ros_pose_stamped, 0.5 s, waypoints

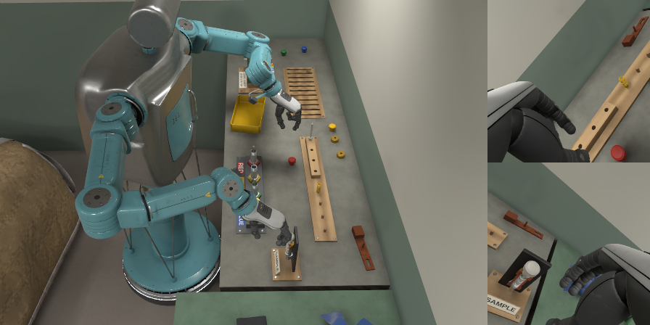R 509 -360 202, 0 0 -100, 100 0 0, 42, tips 15 18 124, 24 75 126, 7 76 125. L 477 132 169, 5 -1 -100, -100 2 -5, 14, tips 15 -26 124, 15 -67 126, 7 -43 72. Base. Camera 619 -1015 1139, -18 68 -71, 97 25 -1
right_pose: {position: {x: 0.5088, y: -0.3597, z: 0.2019}, orientation: {x: -0.708, y: -0.706, z: 0.000, w: 0.001}}
right_gripper: {position: 0.0421}
right_thumb: {thumb_x: 0.0147, thumb_y: 0.0184, thumb_z: 0.1241}
right_index: {index_x: 0.0241, index_y: 0.0752, index_z: 0.1255}
right_middle: {middle_x: 0.0066, middle_y: 0.0757, middle_z: 0.1249}
left_pose: {position: {x: 0.4769, y: 0.1322, z: 0.1693}, orientation: {x: -0.698, y: 0.716, z: -0.024, w: 0.015}}
left_gripper: {position: 0.0138}
left_thumb: {thumb_x: 0.0152, thumb_y: -0.0262, thumb_z: 0.1244}
left_index: {index_x: 0.0152, index_y: -0.0668, index_z: 0.1258}
left_middle: {middle_x: 0.0065, middle_y: -0.0431, middle_z: 0.0716}
base: {forward: 0.0000, left: 0.0000, turn_left: 0.000}

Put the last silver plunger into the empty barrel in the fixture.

right_gripper: {position: 0.0422}
right_thumb: {thumb_x: 0.0148, thumb_y: 0.0184, thumb_z: 0.1241}
right_middle: {middle_x: 0.0066, middle_y: 0.0756, middle_z: 0.1250}
left_pose: {position: {x: 0.5471, y: 0.2424, z: 0.1380}, orientation: {x: -0.707, y: 0.705, z: -0.035, w: 0.033}}
left_gripper: {position: 0.0141}
left_thumb: {thumb_x: 0.0150, thumb_y: -0.0263, thumb_z: 0.1244}
left_index: {index_x: 0.0150, index_y: -0.0667, index_z: 0.1258}
left_middle: {middle_x: 0.0065, middle_y: -0.0431, middle_z: 0.0730}
base: {forward: -0.0001, left: 0.0001, turn_left: 0.000}
